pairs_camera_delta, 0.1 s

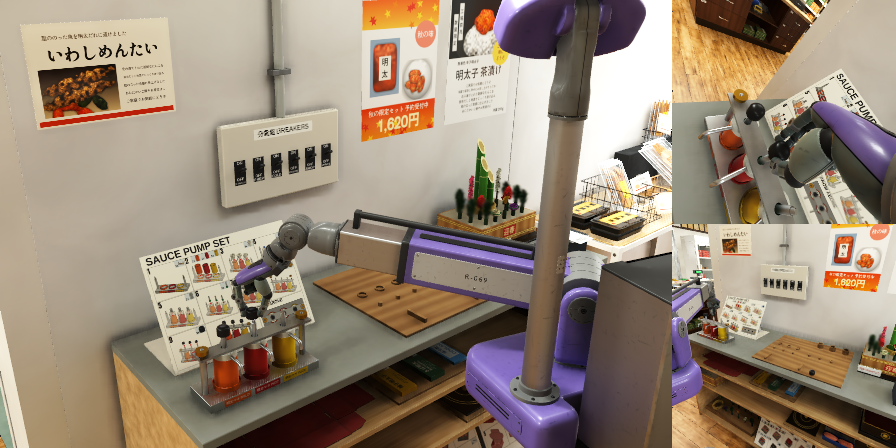R -194 200 1532, 1 93 37, -97 -8 24, 21, tips 14 28 122, 24 64 123, 5 65 122, -8 29 64, -17 31 56. Base. Camera 925, 0 -93 -36

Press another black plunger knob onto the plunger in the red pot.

position x=+1 y=+1 z=+0 rotation rx=-0.1 ry=+0.0 rz=+0.1 grip=-15 thumb thumb_x=+4 thumb_y=+30 thumb_z=-13 index index_x=-3 index_y=-17 index_z=-5 middle middle_x=+0 middle_y=-15 middle_z=-7 ring ring_x=+0 ring_y=+1 ring_z=-1 little little_x=+0 little_y=+0 little_z=+1 | base forward=+0 left=+0 turn_left=+0.0
